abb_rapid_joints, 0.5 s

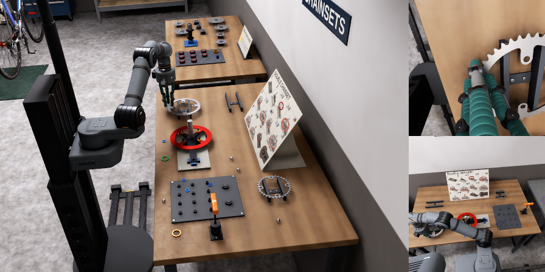R joints 4 -77 50 64 -21 78 -75, 359 436 37, -1 1 -100, 82 58 0, 24. Torso joints 719. Base. Camera 448 -1403 1070, 4 82 -57, 100 -8 -5
MoveAbsJ [4.5,-76.6,49.9,64.1,-21.4,77.7,-75.3], vmax, fine, tool0;
g_MoveTo 23.9;
Set_torso [718.9];
Set_base [0.0,0.0,0.0];

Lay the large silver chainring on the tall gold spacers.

MoveAbsJ [11.3,-80.5,41.2,69.2,-22.9,81.9,-71.4], vmax, fine, tool0;
g_MoveTo 0.0;
Set_torso [717.4];
Set_base [0.1,0.2,0.0];
